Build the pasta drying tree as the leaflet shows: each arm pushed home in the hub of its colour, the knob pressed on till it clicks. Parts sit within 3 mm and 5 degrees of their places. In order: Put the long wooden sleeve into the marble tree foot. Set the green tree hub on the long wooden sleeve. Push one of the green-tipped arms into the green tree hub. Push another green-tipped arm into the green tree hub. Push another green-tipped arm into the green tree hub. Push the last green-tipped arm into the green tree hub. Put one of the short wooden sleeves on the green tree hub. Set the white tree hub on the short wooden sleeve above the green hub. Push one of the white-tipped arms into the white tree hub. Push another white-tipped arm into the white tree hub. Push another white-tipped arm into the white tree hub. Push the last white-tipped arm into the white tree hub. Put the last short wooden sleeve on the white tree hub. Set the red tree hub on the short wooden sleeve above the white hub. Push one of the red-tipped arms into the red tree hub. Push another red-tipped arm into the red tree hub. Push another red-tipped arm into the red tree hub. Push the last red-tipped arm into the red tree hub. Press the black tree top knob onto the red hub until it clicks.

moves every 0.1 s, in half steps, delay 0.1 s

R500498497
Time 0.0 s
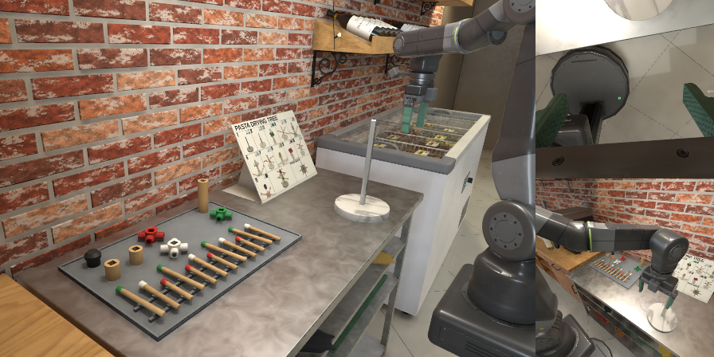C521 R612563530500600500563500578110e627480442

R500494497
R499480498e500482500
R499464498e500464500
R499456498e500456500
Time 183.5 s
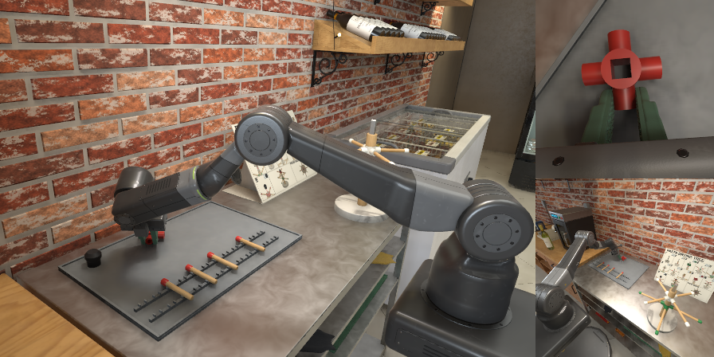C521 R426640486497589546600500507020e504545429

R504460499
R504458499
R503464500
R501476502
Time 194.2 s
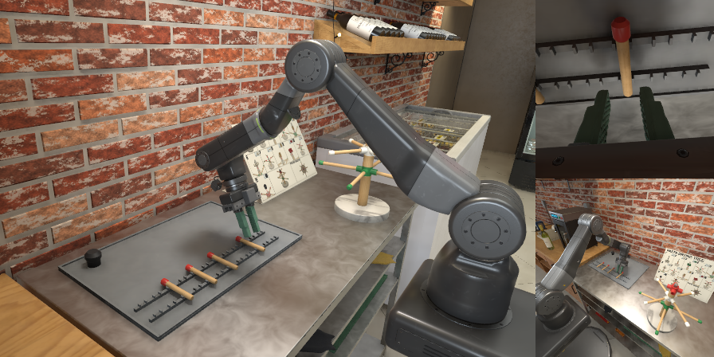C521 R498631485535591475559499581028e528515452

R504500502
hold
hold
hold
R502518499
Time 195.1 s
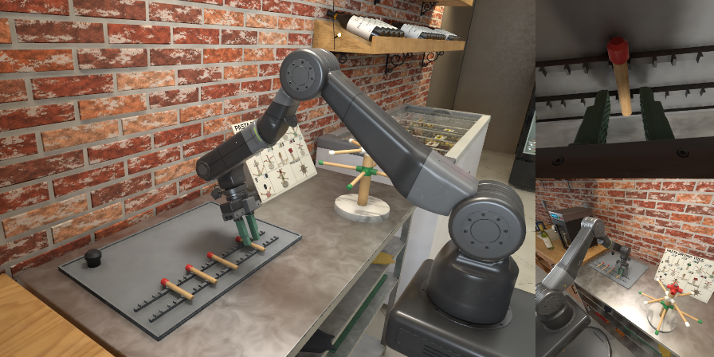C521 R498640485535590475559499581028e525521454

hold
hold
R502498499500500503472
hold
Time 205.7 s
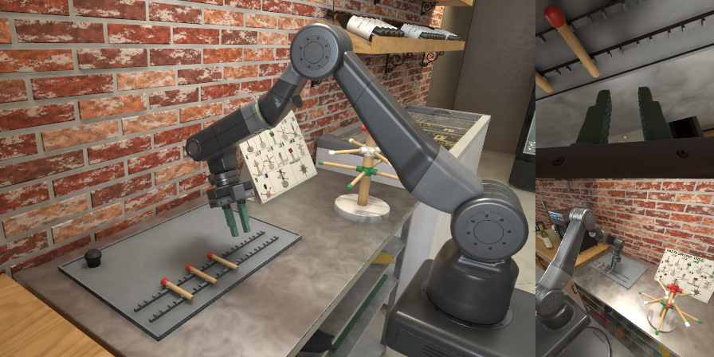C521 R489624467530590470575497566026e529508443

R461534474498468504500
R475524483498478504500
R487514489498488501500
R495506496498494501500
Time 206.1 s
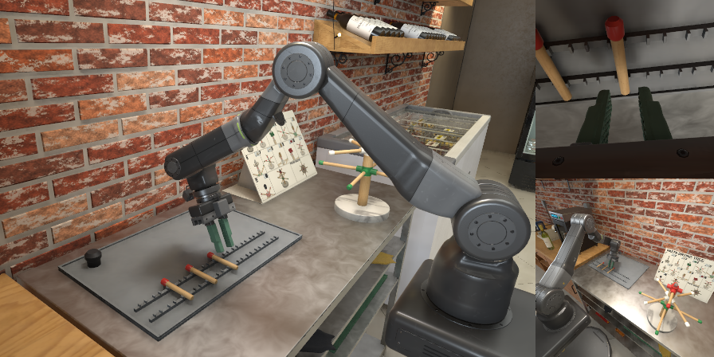C521 R481630462534591475560500580026e521516439

hold
hold
hold
hold
hold
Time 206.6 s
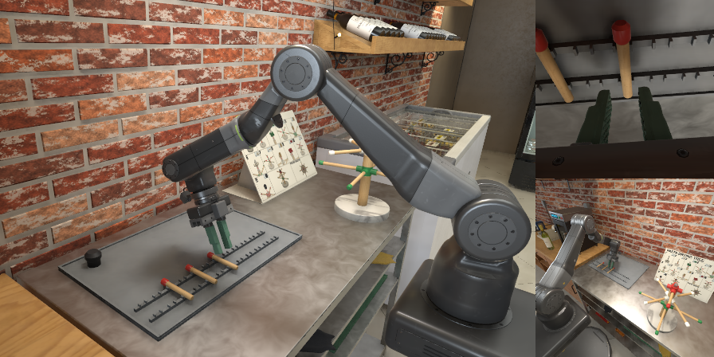C521 R481631462534591475559500581026e520517438

R504498499
R506496501
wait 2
R503500500
hold
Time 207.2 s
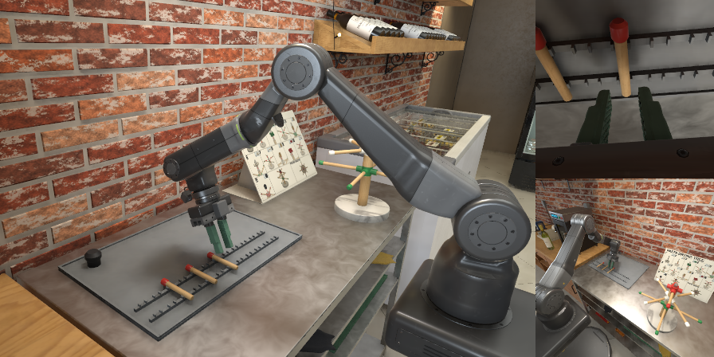C521 R481631462534591475559500581026e520517438

R503508500
R503528500
R503542500
R503544500
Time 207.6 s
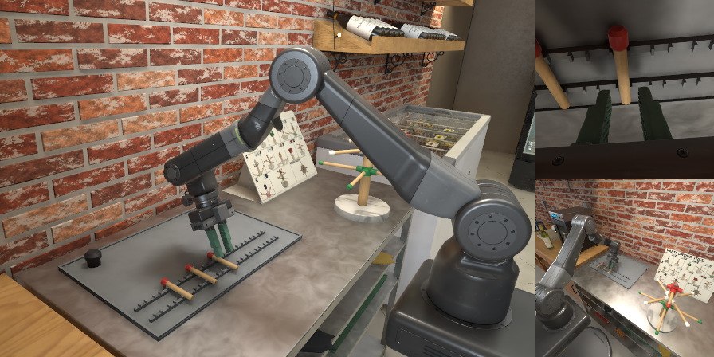C521 R481635462534590475559500581026e519519439

R502534499
R502516499
hold
hold
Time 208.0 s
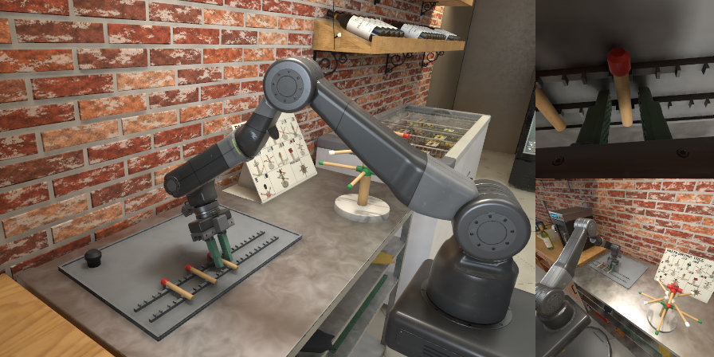C521 R481641462534590475559500581026e517523440

R503498500501500502474
hold
hold
hold
hold
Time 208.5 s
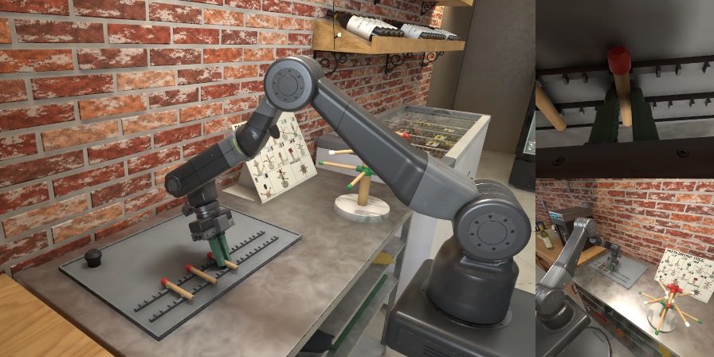C521 R481641462534591475559500581011e517523440

hold
R502494499
R502480499
R503466500
R503458500
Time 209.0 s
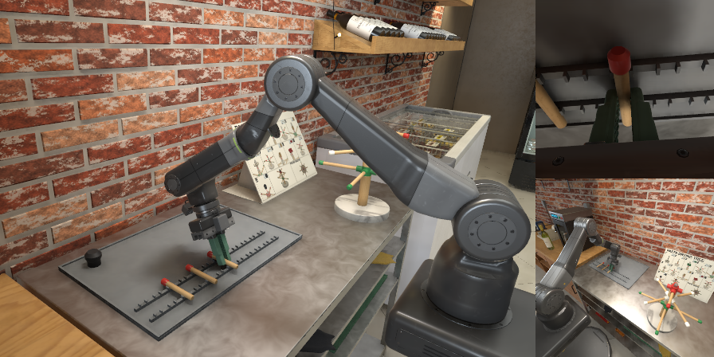C521 R481639462534591475559500581011e517522439

R503460500
R502470499
R500482500
hold
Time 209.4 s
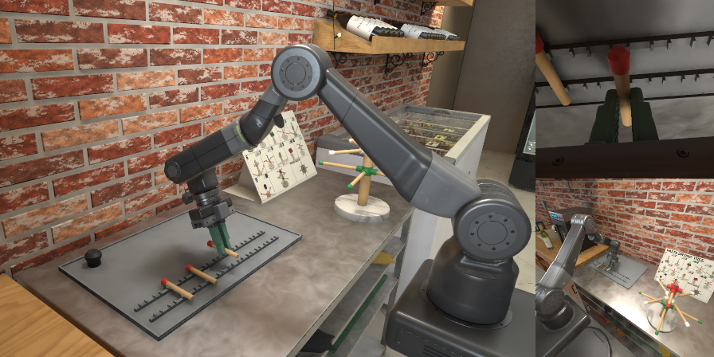C521 R481632462534591475559500581011e520517438

R503498500
hold
hold
R512486513499498498500
R526472528498496497500
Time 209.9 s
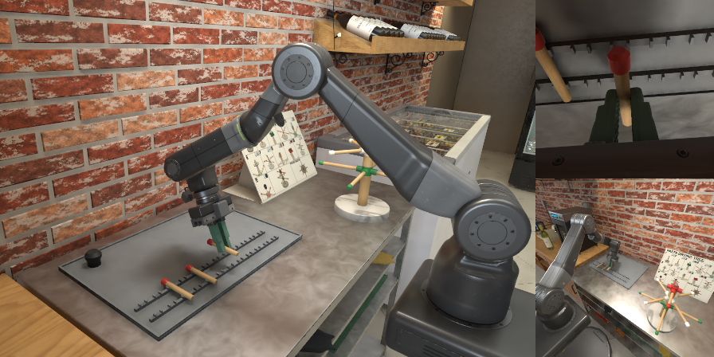C521 R481631462534591475559500581011e520517438

R543456553496494495500
R559446571497492492500
R571444584497492492500
R576444591497494492500
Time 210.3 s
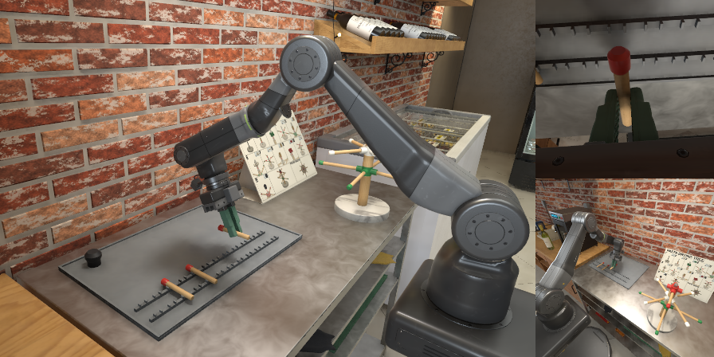C521 R491621475539589475555500584011e527511446

R578446594497498492500
R578446594498498494500
R578446594499498496500
R578448594
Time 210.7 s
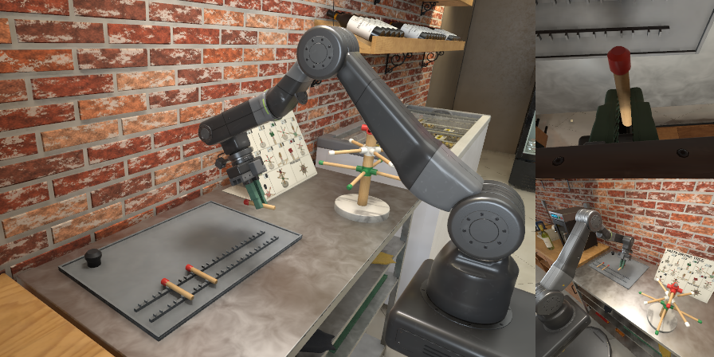C521 R505611493543587474553500585011e535508454

R575448594503500498500
R575448594
R575450594504500499500
R578450594504500499500
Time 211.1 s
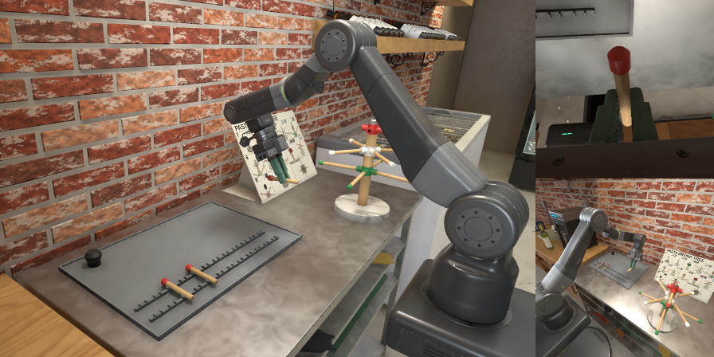C521 R522600513544586475553498585011e544505463

R578448594506500501500
R578450594508500501500
R577452592510500500500
R577452592511500502500
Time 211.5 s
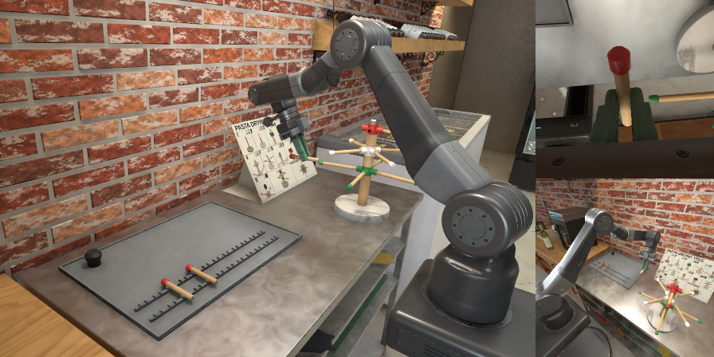C521 R538589534543588478553495585011e554505471

R580454593511498502500
R583456593513498501500
R582460589513498501500
R580462580513498501500
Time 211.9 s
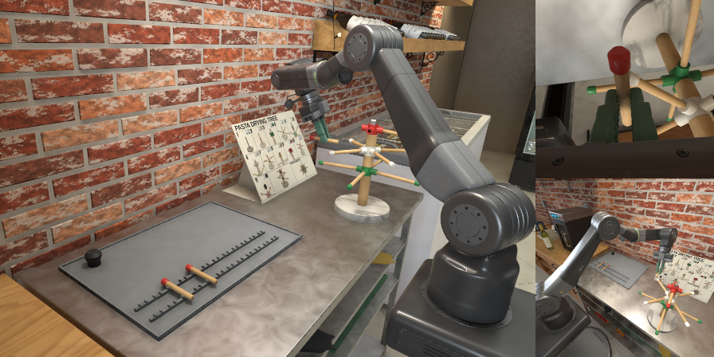C521 R555580555542590485553490584011e563507480

R572468562510496497500
R562476544506496495500
R543484525502496496500
R528490512500498497500
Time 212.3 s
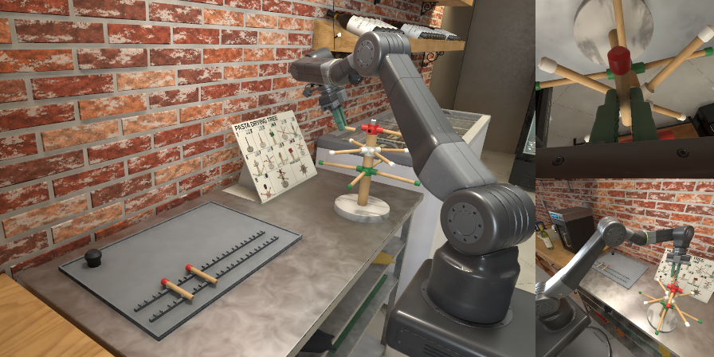C521 R572573570543590492551483585011e570511487

R512494503
hold
hold
hold
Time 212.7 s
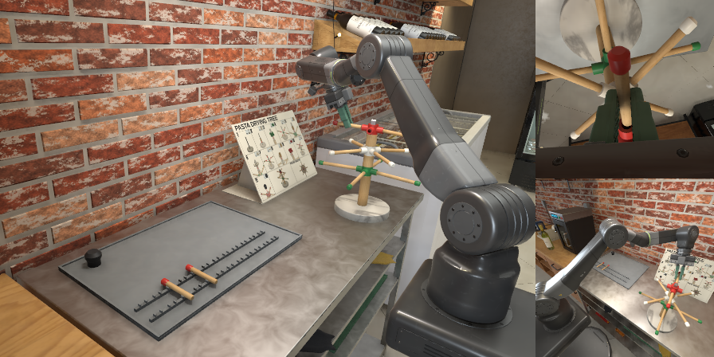C521 R574572572544589492550483585011e571511487

hold
hold
R500498493
hold
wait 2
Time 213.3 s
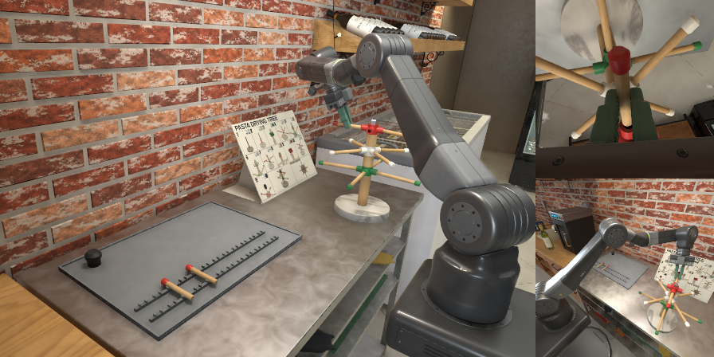C521 R574572571544589492550483585011e571510487

R507498493
R515498489
R519496486
R519498486
R516500488
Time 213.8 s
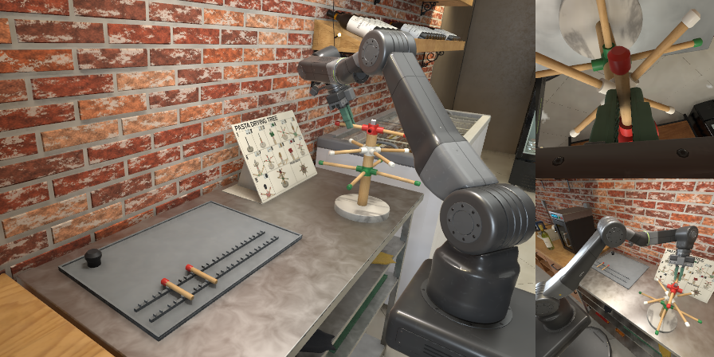C521 R576572570544589492550483585011e572508486

R512498489
hold
hold
hold
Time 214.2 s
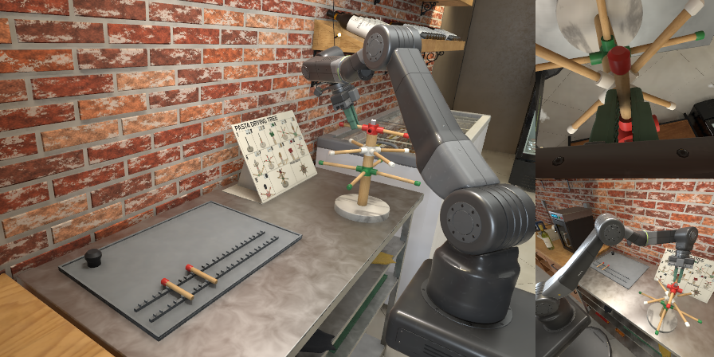C521 R579572568544589492550483585011e574506484

R500498497500500500515
hold
hold
hold
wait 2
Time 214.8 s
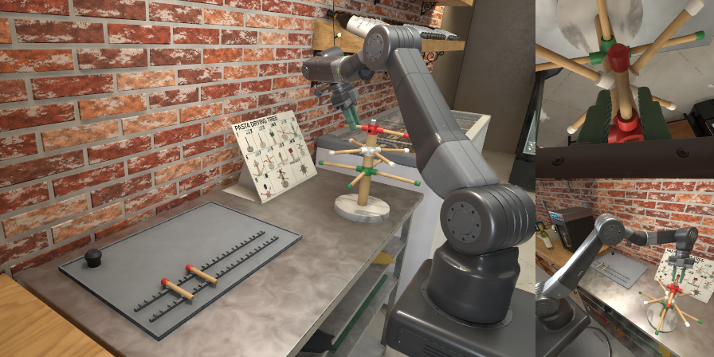C521 R579572568544589492550483585026e574506484

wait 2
R493482497
R484466499
R478460496502500496500
R473466487504502495500
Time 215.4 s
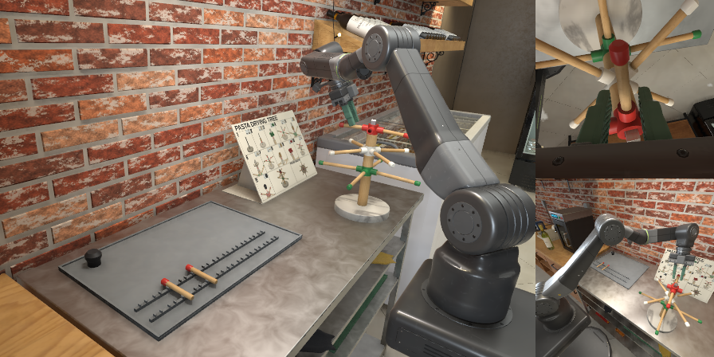C521 R577568569544589492550483585026e573506484

R460476465506504491500
R444486444506504488500
R426506422500504490500
R420526410493504493500
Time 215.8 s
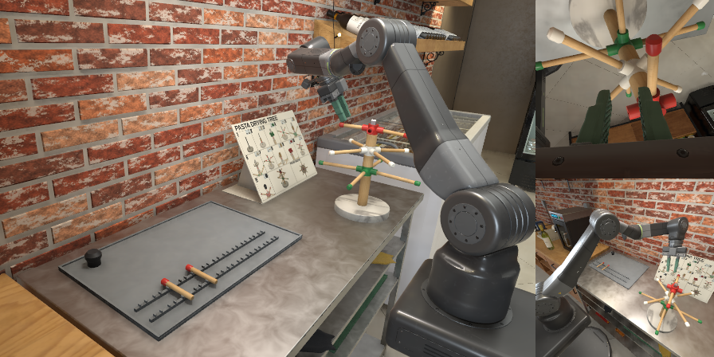C521 R567564560550586494550476583026e568503479

R421538404489502495500
R421544404489500498500
R421546404488498501500
R421548404488498501500
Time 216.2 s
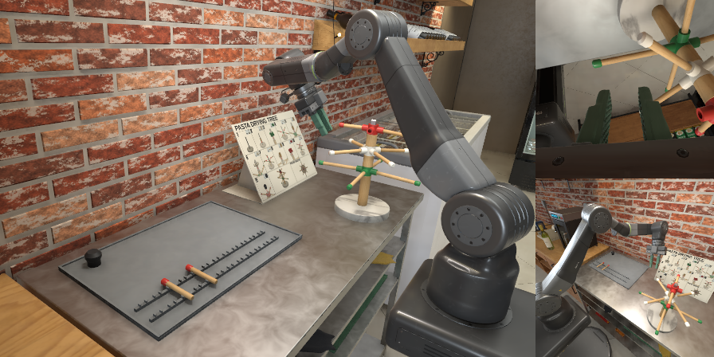C521 R549573541553584488550480584026e560499470

R422548406490500500500
R422550406491500501500
R423552405491498501500
R425552406494498502500
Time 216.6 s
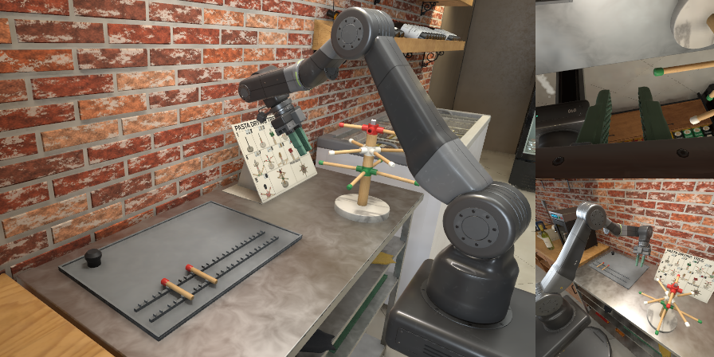C521 R532584521553583483549487586026e551499462

R423552408495500504500
R423550408495500504500
R425552406495500504500
R425552406496500505500
